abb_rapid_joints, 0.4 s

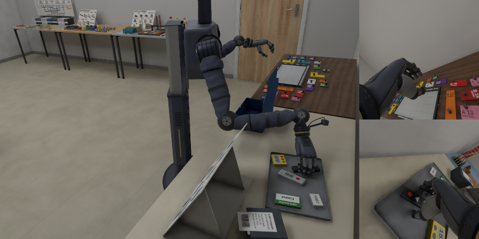R joints 13 27 3 86 -10 -93 76, 486 -510 761, 0 0 -100, 9 -100 0, 55, tips 15 12 124, 21 82 125, 4 82 125, -12 83 122, -27 84 109. L joints -17 32 31 134 41 -50 4, 469 390 1008, 62 0 -79, -79 0 -62, 30, tips 15 -24 124, 21 -69 125, 4 -69 125, -12 -70 122, -27 -72 109. Torso joints 699. Base. Camera 82 -1494 1543, -12 87 -48, 99 10 -6
T_ROB_R: MoveAbsJ [13.0,27.0,2.6,85.8,-10.4,-92.9,76.3], vmax, fine, tool0;
T_ROB_R: g_MoveTo 54.7;
T_ROB_R: Set_thumb [15.1,11.9,124.4];
T_ROB_R: Set_index [20.8,81.5,125.4];
T_ROB_R: Set_middle [4.0,81.7,125.4];
T_ROB_R: Set_ring [-12.3,82.6,121.7];
T_ROB_R: Set_little [-27.4,84.5,109.4];
T_ROB_L: MoveAbsJ [-17.5,31.9,31.3,134.4,40.6,-49.8,4.4], vmax, fine, tool0;
T_ROB_L: g_MoveTo 30.2;
T_ROB_L: Set_thumb [14.6,-24.0,123.9];
T_ROB_L: Set_index [21.0,-69.2,125.3];
T_ROB_L: Set_middle [4.0,-69.2,125.1];
T_ROB_L: Set_ring [-12.4,-69.7,121.6];
T_ROB_L: Set_little [-27.0,-71.6,109.0];
Set_torso [699.1];
Set_base [0.0,0.0,0.0];

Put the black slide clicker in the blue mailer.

T_ROB_R: MoveAbsJ [12.9,27.0,2.6,85.9,-10.4,-93.0,76.3], vmax, fine, tool0;
T_ROB_R: g_MoveTo 42.7;
T_ROB_R: Set_thumb [15.1,16.9,124.4];
T_ROB_R: Set_index [20.7,74.5,125.4];
T_ROB_R: Set_middle [4.0,74.1,125.4];
T_ROB_R: Set_ring [-12.2,75.0,121.7];
T_ROB_R: Set_little [-27.4,78.2,109.4];
T_ROB_L: g_MoveTo 30.1;
T_ROB_L: Set_thumb [14.8,-24.1,123.9];
T_ROB_L: Set_index [21.0,-69.0,125.4];
T_ROB_L: Set_middle [3.7,-69.0,124.8];
T_ROB_L: Set_ring [-12.4,-70.0,121.4];
T_ROB_L: Set_little [-27.1,-71.7,109.0];
